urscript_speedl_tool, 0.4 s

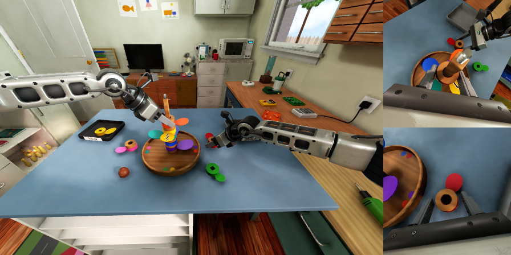R 102 411 450, -44 76 47, 74 0 67, 66. L -88 259 400, 55 77 33, 52 0 -85, 49. Base. Head 8 36. Camera 429, 0 59 81, 100 0 0

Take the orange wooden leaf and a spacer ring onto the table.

speedl(in_tool([0.007, -0.003, -0.073, 0.00, 0.00, 0.00]), a=5) # right
rq_move(102) # right
speedl(in_tool([0.008, -0.001, -0.013, 0.00, 0.00, 0.00]), a=5) # left
rq_move(156) # left
set_base([0.000, 0.000, 0.000])
set_head([0.00, 0.00])
